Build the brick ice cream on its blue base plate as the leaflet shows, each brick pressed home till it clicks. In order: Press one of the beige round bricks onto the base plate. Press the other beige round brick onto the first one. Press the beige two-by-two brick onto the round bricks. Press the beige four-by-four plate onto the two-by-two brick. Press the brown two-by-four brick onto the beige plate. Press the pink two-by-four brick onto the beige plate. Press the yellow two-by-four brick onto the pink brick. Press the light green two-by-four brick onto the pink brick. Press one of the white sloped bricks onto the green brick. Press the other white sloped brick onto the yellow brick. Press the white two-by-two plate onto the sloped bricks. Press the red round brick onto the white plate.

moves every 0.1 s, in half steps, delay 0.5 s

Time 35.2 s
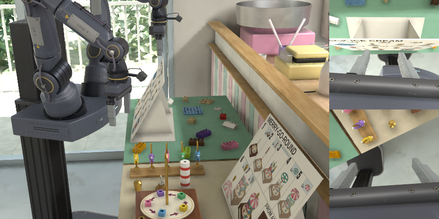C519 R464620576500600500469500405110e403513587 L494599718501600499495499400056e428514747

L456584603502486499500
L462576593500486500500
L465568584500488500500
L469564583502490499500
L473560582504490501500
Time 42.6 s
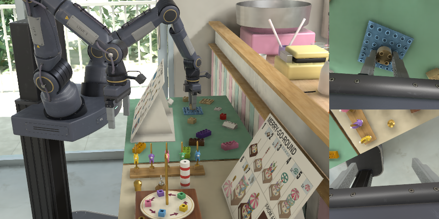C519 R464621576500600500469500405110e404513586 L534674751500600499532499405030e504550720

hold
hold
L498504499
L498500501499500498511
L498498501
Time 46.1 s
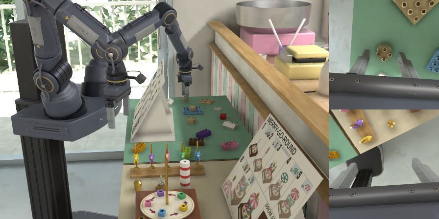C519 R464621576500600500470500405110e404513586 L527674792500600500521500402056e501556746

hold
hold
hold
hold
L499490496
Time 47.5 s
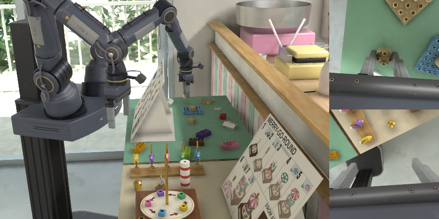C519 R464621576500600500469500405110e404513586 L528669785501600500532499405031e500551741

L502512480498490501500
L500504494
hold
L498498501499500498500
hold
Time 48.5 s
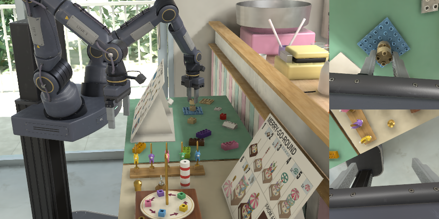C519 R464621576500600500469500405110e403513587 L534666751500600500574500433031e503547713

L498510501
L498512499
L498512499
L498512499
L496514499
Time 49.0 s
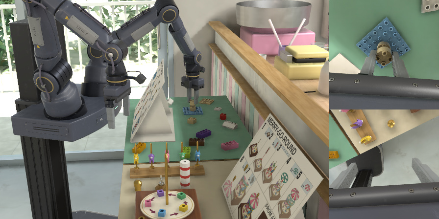C519 R464621576500600500469500405110e403513586 L534668751500600499574499432031e503548715

hold
L496510499
hold
hold
L498506499
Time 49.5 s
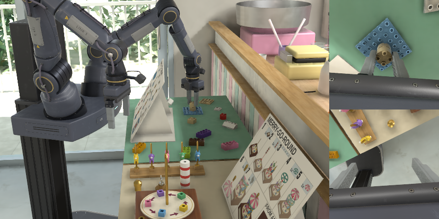C519 R463621576500600500470500405110e404513586 L534670751500600499574499432031e504549715

L498500499500500500510
hold
L498500501
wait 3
L499484498
L498468492502498499500
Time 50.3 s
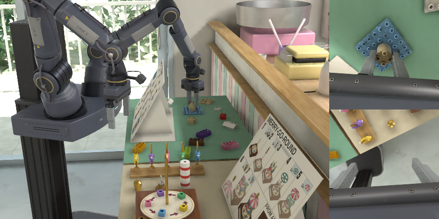C519 R464621576500600500469500405110e404513586 L534671751500600499574499432036e504549715

L496444466502494499500
L492434433500490500515
L491456402500486500500e467466418
L489492382501484502500e476490407
L488530374501482502500e489514409
L489550384500484500500e499530423
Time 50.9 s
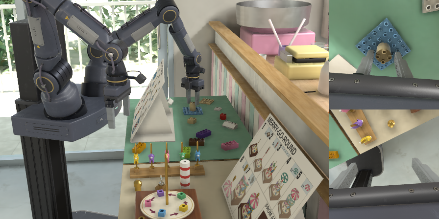C519 R464621576500600500470500405110e403513587 L534668751501600500574499433041e503547714

L492548419500488500500
L494532454
L497514482498498499500
L498504494498498499500
hold
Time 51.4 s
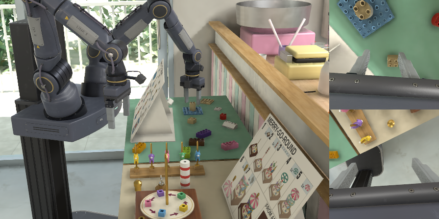C519 R464621575500600500470500405110e403513586 L532662726500600500582500443056e496541694

L499498502
L499498502
hold
hold
L499500502
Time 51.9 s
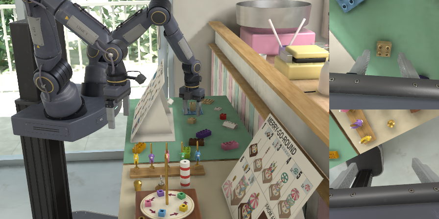C519 R464621576500600500470500405110e403513586 L531669713500600500585500448056e496546687

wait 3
L498508501
L496520501
L496530501
L498532501500500500460
L500526500500500500460
L501516502500500500460
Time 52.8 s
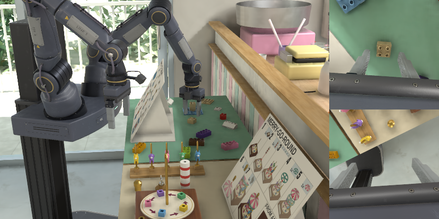C519 R464621575500600500470500405110e403513586 L531669714500600500585500448056e497546687

L498506501
L496502501500500500460
L498498501500500500465
hold
hold
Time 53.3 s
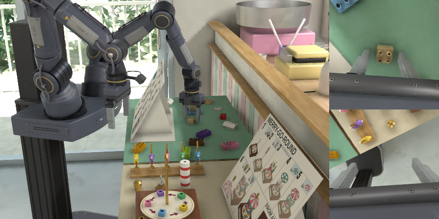C519 R464621576500600500470500405110e403513586 L531676714500600500585500448056e500550688

L498500501
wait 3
L499494502
L498488507499504498500
L500474527499518498500
L503460549500536500500
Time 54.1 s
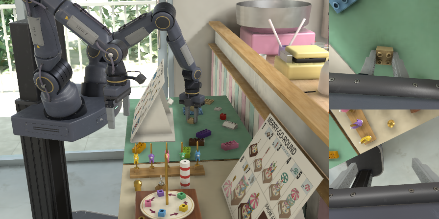C519 R464621575500600500470500405110e403513586 L531677714500600500585500448030e501551688

L505452572500554500500
L506450588500566500500
L507450598500572500500e492470576
L507452598500572500500
L506462594502570499500
L505476584502564499500
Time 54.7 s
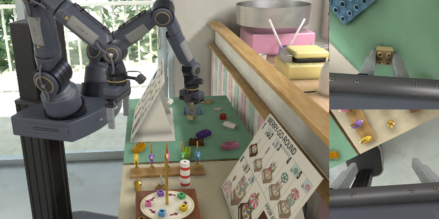C519 R464621575500600500470500405110e403513586 L531672719500600500578500437030e500547693

L504498560502546499500
L502514533500524500500
L500514513500510500500
L499506504
hold
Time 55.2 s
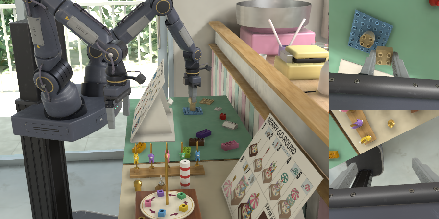C519 R464621576500600500470500405110e403513586 L533660743500600500527499404030e497539713

hold
hold
hold
L498498499
L497498497
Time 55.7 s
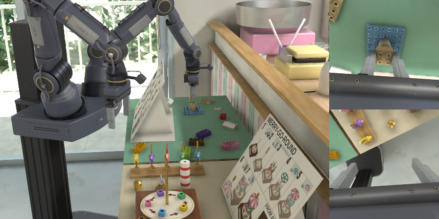C519 R464621576500600500469500405110e404513586 L534662752500600500504500400030e498541722

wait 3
L498504501
L496508499501502502500
L496510499
L498510499
L498510501
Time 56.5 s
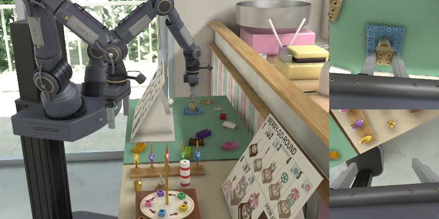C519 R464621576500600500470500405110e403513586 L534662751500600500504500400030e498540721

L498510501
L498510499
L496514499
L496516499
L496518499
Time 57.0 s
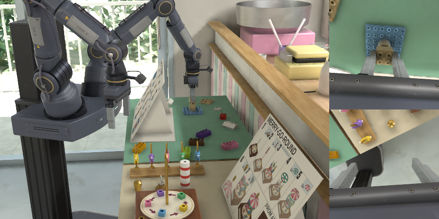C519 R464621576500600500470500405110e403513586 L534664751499600500503500400030e499542721

hold
hold
L496520499
L496522499499500502500
L493524498
R501498502 L493526498
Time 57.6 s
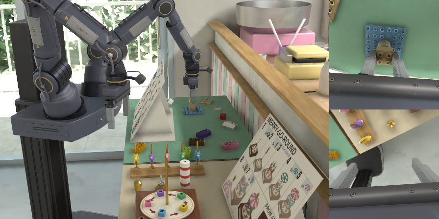C519 R463621575500600500470500405110e404513586 L534665751500600500503500400030e499543722

hold
L493528498
hold
hold
L493530498
L493532498499500504500
hold
L493534498
hold
hold
L491534499
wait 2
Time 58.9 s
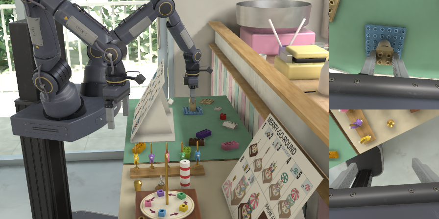C519 R463621575500600500470500405110e404513586 L534665751500600500503500400031e500543722

L496518499498500501500
L498502499500500500511
L498500499
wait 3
L498498501
hold
hold
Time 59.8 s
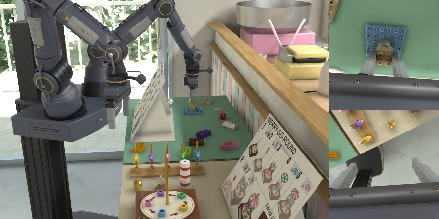C519 R464621576500600500470500405110e404514586 L534665751500600501503501400030e499543721

hold
L498490501
L498482501499500498500
L498476501
L498474501500500500460
L499478498
L499488498
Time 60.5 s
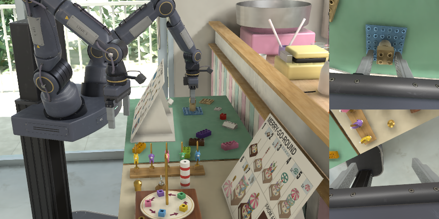C519 R464621576500600500470500405110e403513586 L534665751500600501503501400041e499542722

L498494501
hold
hold
hold
L498506501
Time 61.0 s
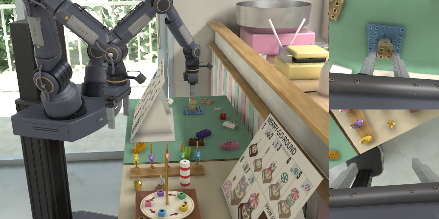C519 R464621576500600500470500405110e403513586 L534659751500600500503500400025e497539721

L498514501
L498516501
L498514499
L498514499
L496518499498500501500
L496518499
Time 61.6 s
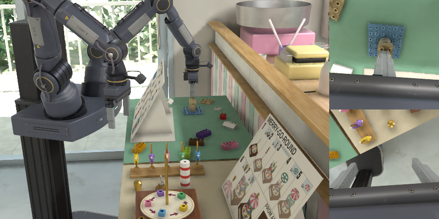C519 R464621576500600500470500405110e404513586 L534660751500600500503500400000e496539721

L493524498
L493526498501500502500
L493530498
hold
hold
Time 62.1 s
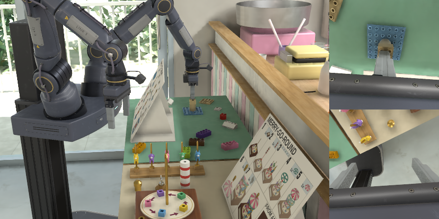C519 R463621575500600500470500405110e404513586 L534662751500600500503500400000e498540722

L496518499e509512495
L498508499498500501500e505504494
L498496499e499498496
L498488501
L498482501
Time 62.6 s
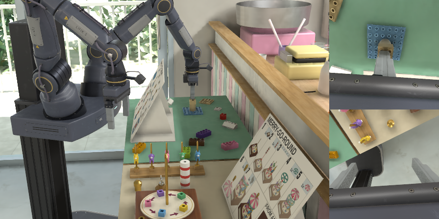C519 R463621575500600500470500405110e404513586 L534662751501600500503500400000e498541722

L498480501
hold
hold
hold
L503492510500504500540
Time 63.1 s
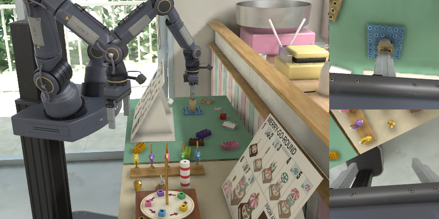C519 R464621576500600500469500405110e404513586 L534661751500600500503500400000e497540721

L511486524500510500540
L530486551502518499540
L547492578500528500540
L557512598500536500540
L558536601500538500540
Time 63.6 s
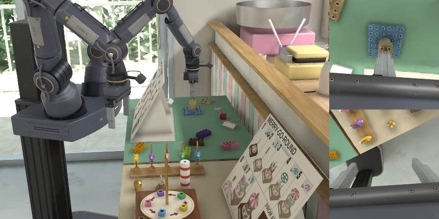C519 R464621576500600500470500405110e403513586 L534659751500600500503500400000e496539721

L558556601500536500540
L553562590499534498532
L536548564501524498500
L519526536501514498500
L509510514
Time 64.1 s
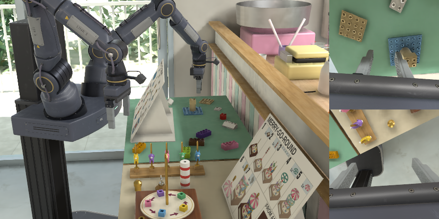C519 R464621576500600500470500405110e404513586 L545659769500600500480500402049e499545730

hold
hold
hold
L498508499500502500500
L496520499500504500500
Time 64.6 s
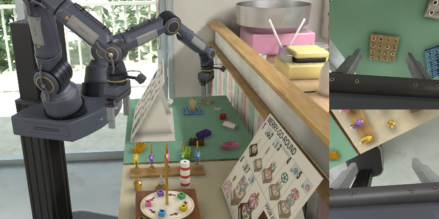C519 R464621576500600500470500405110e403513586 L555670787500600500459500409088e505567745

L496530499500504500500e508524498
L498532499502504499500
L497526497
L498514499
L498506501
hold
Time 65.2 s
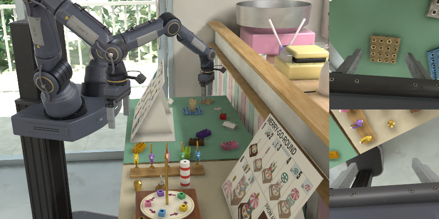C519 R464621576500600500470500405110e404513586 L555673786500600500458500409088e506568746

hold
L498498499499500498460
L498498499499500498460
L498498499500500500460
hold
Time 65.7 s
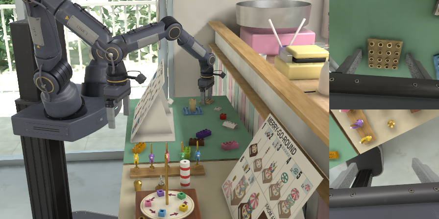C519 R464621576500600500470500405110e403513586 L554679787500600500456500410088e507573745

L498498499500500500460
L498498501500500500460
L498498501500500500490
L498498501500500500490
L498498499500500500490
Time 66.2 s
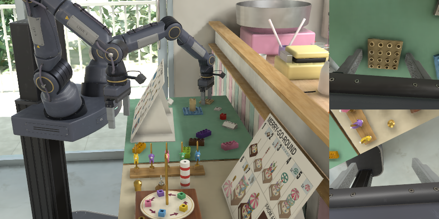C519 R464621576500600500470500405110e403513586 L554679786501600500456500410079e507572746

hold
hold
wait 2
L498490499
L496478493500498500500
L484454476500490500500
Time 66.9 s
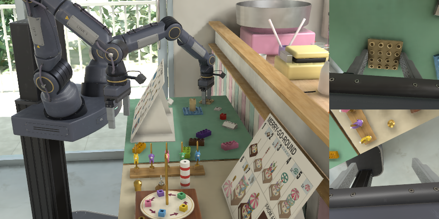C519 R464621576500600500470500405110e403513586 L554679786500600500456500410063e507573746

L471434454500482500500
L459418433500474500500
L450420419500468500500
L445432410500464500500
L445452408498464501500e468426430
L448480413499466502500
L453502422501470502500
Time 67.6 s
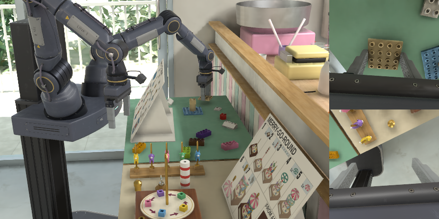C519 R464621576500600500469500405110e403513586 L552671782500600500463500407063e505562742

L464512444500478500500
L478512469500488500500
L490506488498494501500
hold
hold
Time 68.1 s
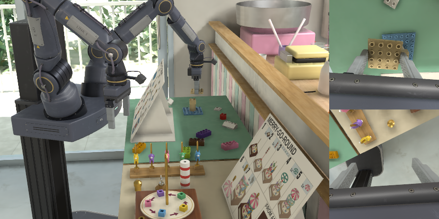C519 R464621576500600500469500405110e403513586 L539656759501600500492500400063e497540725

L497504497
L498508494500498500500
L499510496
L498512499
L498512501
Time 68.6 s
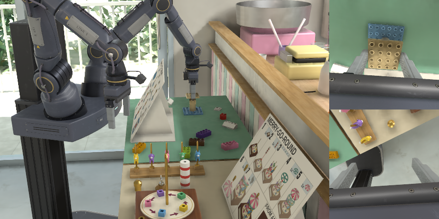C519 R464621576500600500470500405110e403513587 L534659751500600500504500400063e496538721

L498510501
L498510501
L496514499
L496518499
L496520499
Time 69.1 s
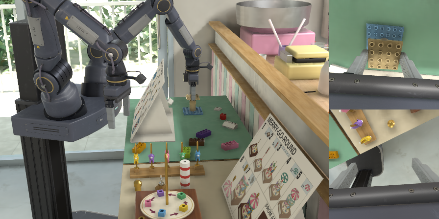C519 R464621576500600500470500405110e403513587 L534661750500600500504500400063e498540721

L496520499501500502500
hold
hold
L496508499500500500500
L496498501
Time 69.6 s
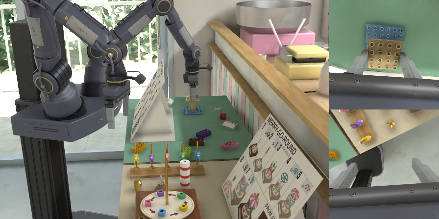C519 R463621575500600500470500405110e404513586 L534662751501600500504500400063e498540721

L498496501
hold
L498500501499500498500
L498506501
L496508501
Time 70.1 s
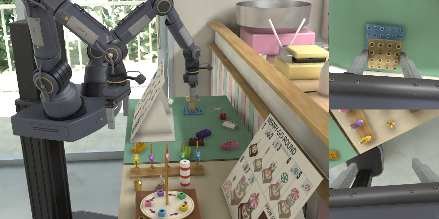C519 R464622575500600500469500405110e404514586 L534662751501600501504501400063e498540721

L496510501
hold
hold
hold
L496508499501500502500
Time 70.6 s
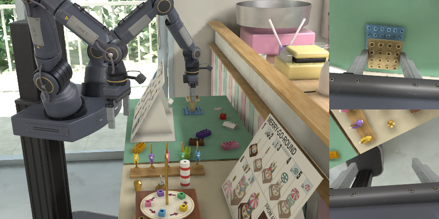C519 R464621575500600500470500405110e403513587 L534662751501600500504500400063e497540721

L496510499
L496512499
L494514500
hold
hold
L496508499
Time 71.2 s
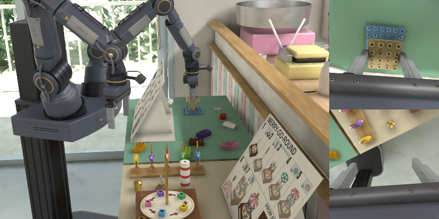C519 R464621575500600500469500405110e403513586 L534663751501600500504500400063e498541721

L498502499500500500510
L498500499
hold
hold
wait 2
L500498500
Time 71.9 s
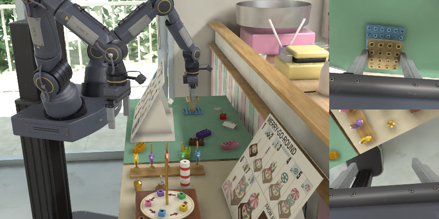C519 R464621576500600500470500405110e404514586 L534663751501600501504501400063e498541721

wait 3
L498484499
L498470492499504502500
L498460465499518502500
L498460432500536500515
L497478396500554500500e478472450
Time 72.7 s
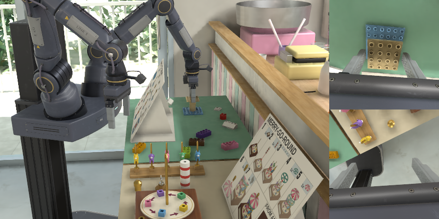C519 R464621576500600500470500405110e403513587 L534663750501600501504500400073e498541721

L497500373500566500500e488486441
L496516365500570500500
L496522365500570500500
L496522365500570500500
L496524363500570500500
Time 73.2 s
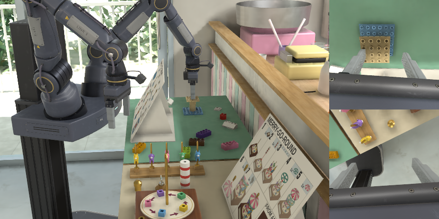C519 R464621576500600500469500405110e403513587 L534656743500600500492500400073e494535717

L498524363500570500500
L498522365500570500500
L497522367500568500500
L496522365498570501500e500534433
L497522369498568501500
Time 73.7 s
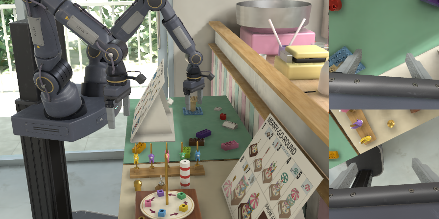C519 R464621575500600500470500405110e404513586 L533659709500600500435500424088e492534702

L498520384499560498500
L497514415499544498500
L497506455500524500500
L499502484498510501500
hold
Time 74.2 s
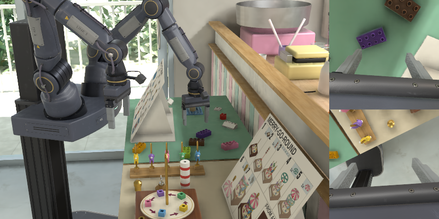C519 R464621575500600500470500405110e403513587 L533666673500600500402500479088e492541685

hold
hold
hold
hold
hold
